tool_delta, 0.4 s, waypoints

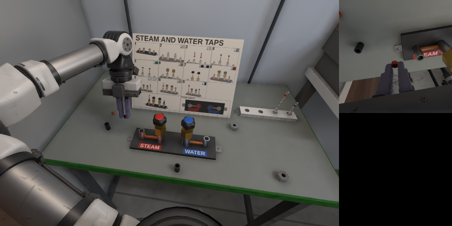R -153 412 394, -4 94 -33, 100 1 -8, 11. Base. Head 8 46. Camera 514, 0 72 70, 100 0 0

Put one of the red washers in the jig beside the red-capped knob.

R476554517484499459496 B500500500
